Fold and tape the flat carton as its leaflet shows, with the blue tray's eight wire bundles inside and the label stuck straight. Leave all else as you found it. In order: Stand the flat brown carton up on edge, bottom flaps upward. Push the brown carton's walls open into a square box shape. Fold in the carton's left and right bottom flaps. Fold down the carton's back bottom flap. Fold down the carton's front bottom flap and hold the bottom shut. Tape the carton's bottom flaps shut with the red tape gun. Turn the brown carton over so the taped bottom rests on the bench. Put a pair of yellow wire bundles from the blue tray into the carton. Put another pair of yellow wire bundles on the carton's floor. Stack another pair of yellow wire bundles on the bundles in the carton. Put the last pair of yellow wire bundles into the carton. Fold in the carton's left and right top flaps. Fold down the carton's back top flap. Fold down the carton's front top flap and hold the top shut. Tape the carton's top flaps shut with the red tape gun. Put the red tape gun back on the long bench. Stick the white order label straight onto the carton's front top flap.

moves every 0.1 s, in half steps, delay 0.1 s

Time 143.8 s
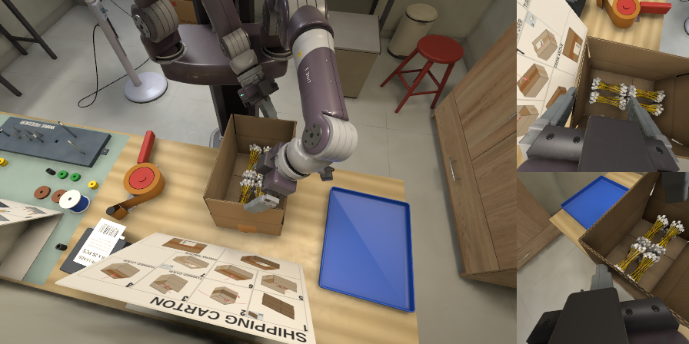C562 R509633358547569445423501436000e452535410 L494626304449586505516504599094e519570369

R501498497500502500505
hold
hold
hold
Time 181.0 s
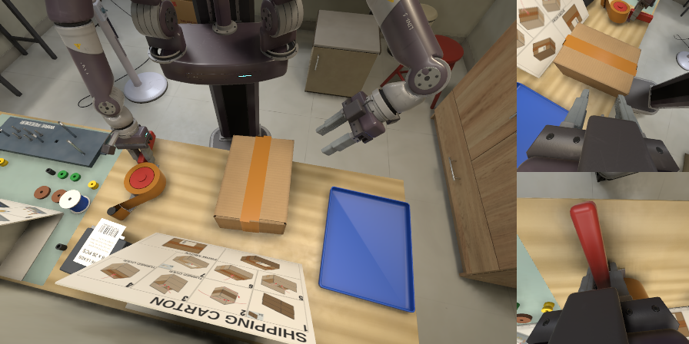C562 R402669347504597477600495499026e406550386 L536622333434575493489499599050e541551391

hold
hold
R500496500 L501498502
R502498499502500499500
L501498502
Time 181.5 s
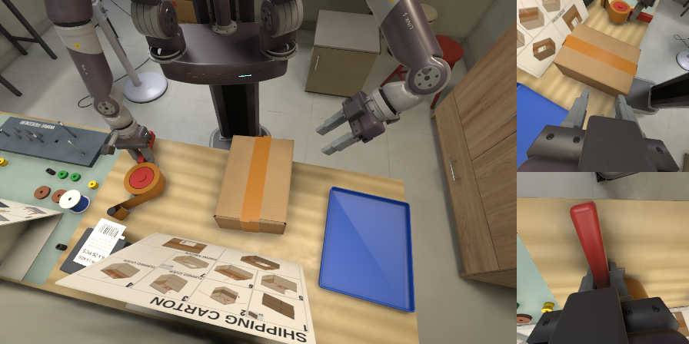C562 R402669347505597477600495499026e406550386 L536621333434575493489499599050e541551391

hold
hold
R499500503502500499524
hold
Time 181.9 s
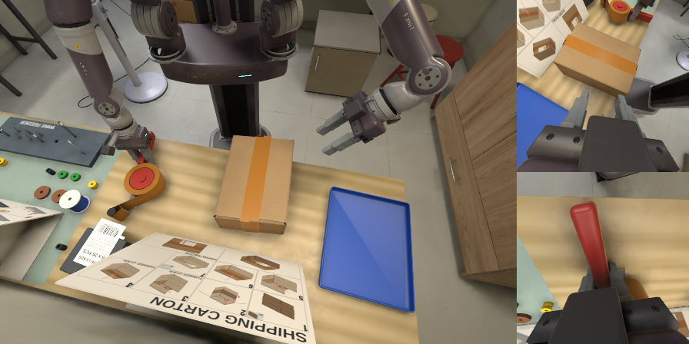C562 R402669347505597478600495499026e406549385 L536621333434575493489499599050e541551391

hold
hold
R499498503500500500505
R501496502
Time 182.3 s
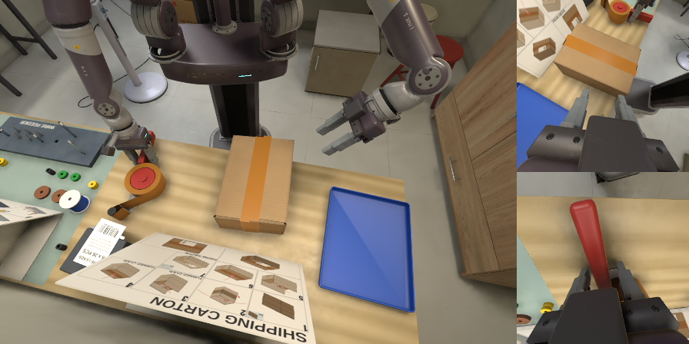C562 R402669347505598479600495499050e406549384 L536621333434575493489499599050e541551391

R501490502499500498503
R499464503500500487500
R499434503499500473503
R499410503500500466500
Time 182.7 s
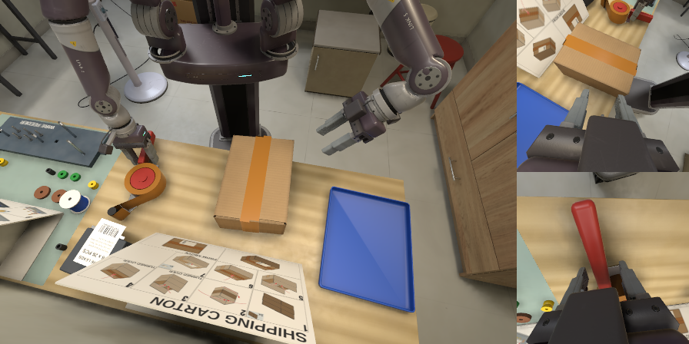C562 R402666347509597478600491499058e405547386 L536622333434575493489499599050e541551391

R498394501499504464497
R497392486495514464500
R497404468487528464496
R493434449482542466500
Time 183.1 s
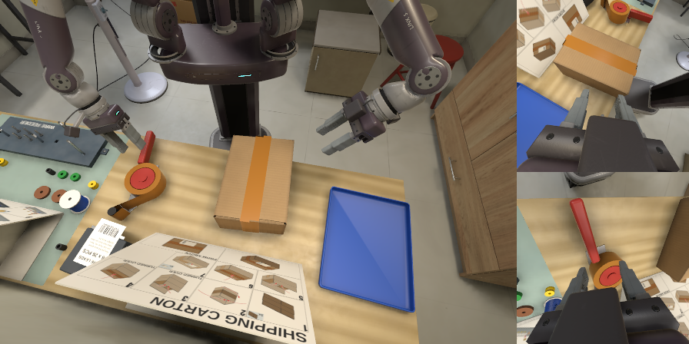C562 R402644345532591474594466495058e401535396 L536621333434575493489499599050e541551391

R490458435478552471496
R489472429478556475500
R487474428476560476496
R486476431476560476500
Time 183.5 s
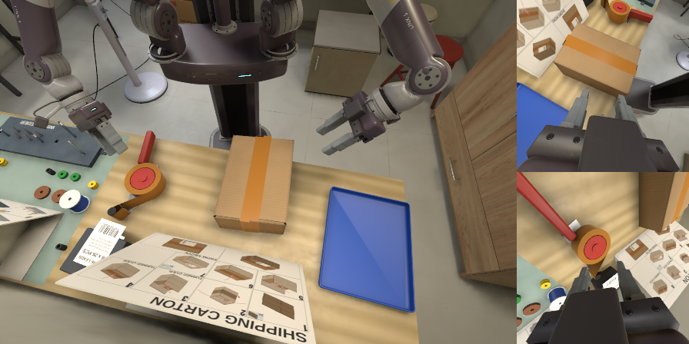C562 R400634332537578449578444471050e399535399 L536621333434575493489499599050e541551391

R483476430476560476495
R481476431476560476500
R479476434476560476496
R480476436477560478500
